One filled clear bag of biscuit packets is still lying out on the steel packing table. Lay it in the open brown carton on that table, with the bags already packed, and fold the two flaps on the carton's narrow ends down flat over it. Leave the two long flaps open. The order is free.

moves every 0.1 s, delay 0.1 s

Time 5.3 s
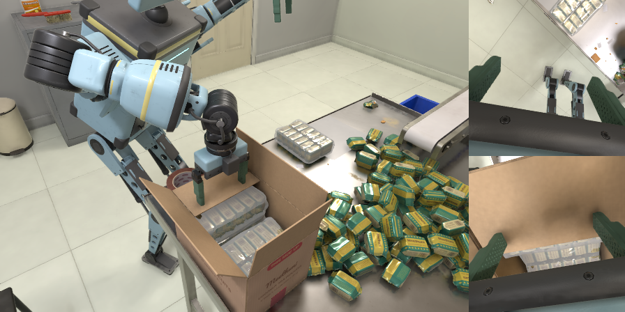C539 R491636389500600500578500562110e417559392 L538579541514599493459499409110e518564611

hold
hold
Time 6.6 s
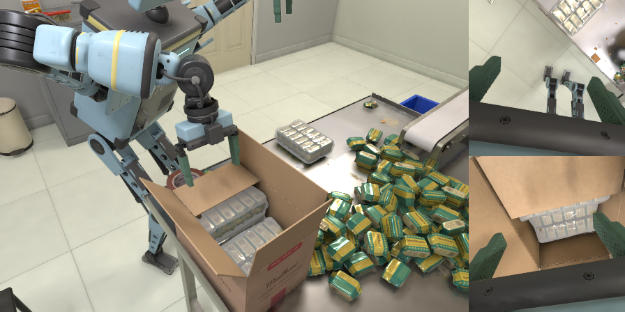C539 R485616384518596478580499560110e403551395 L538579541514599493459499409110e518564610

R468485477485500484500
R473489482488500487500e450535491
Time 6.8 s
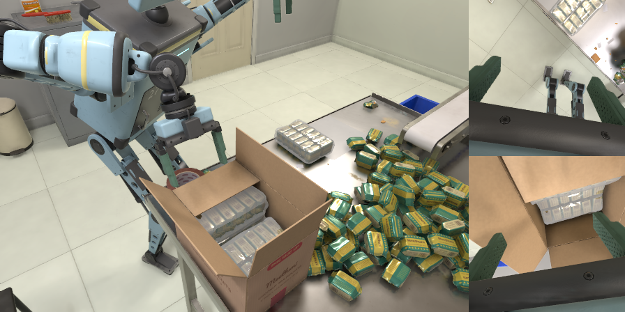C539 R478613379529590467580496560110e389554393 L538579541514599493459499409110e518564611

R480492487491500491500e464535492
R485494489492501493500e474533493
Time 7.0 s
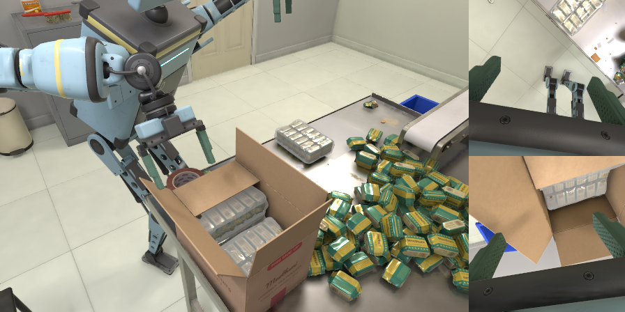C539 R473610375538583460579493560110e377561391 L538579541514599493459499409110e518564611

R485494489493501493500e477532496
R485493490493501493500e477526500
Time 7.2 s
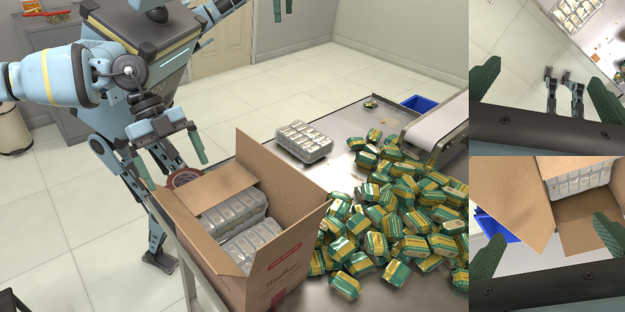C539 R470609373542579455579492560110e371569390 L538579541514599493459499409110e518564611

R485493491493500493500e477515506
R485492491493500493500e474496515
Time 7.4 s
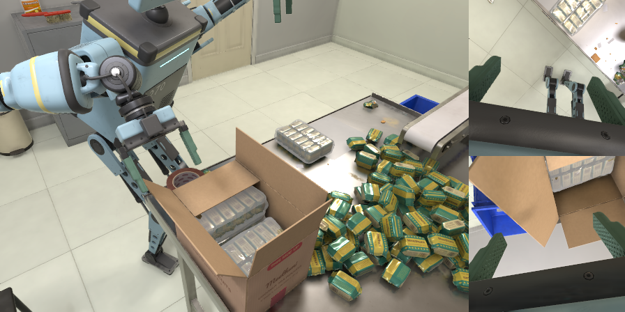C539 R467608370546574451579490561110e366575389 L538579541514599493459499409110e518564610

R484492490493500493500
R485493490494501494500
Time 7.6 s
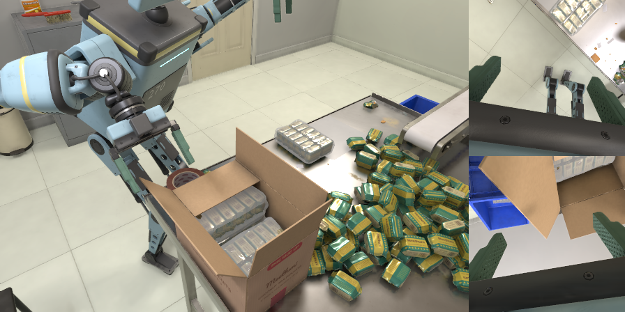C539 R463606368551569448578489561110e360575392 L538579541514599493459499409110e518564611

R488495492495501495500
R492498495497500497500
